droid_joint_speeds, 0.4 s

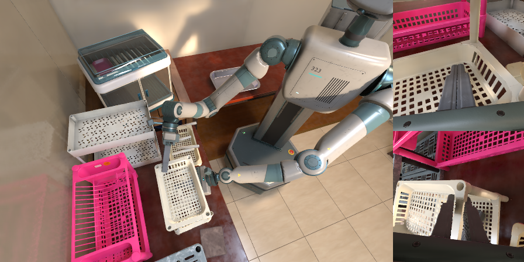R joints 18 28 21 107 47 -87 -129, 661 -464 196, 73 23 -64, -50 -46 -74, 17. L joints 58 -19 -99 41 1 -9 -107, 672 -409 52, 48 -78 -40, -84 -54 5, 0. Torso joints 592. Camera 882 -226 952, -51 -22 -83, -44 89 3

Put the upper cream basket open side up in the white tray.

[-0.03, 0.00, 0.02, 0.07, -0.01, -0.01, 0.02, 1.00, 0.00, 0.00, 0.00, 0.01, 0.00, 0.00, 0.00, 0.96, 0.000]
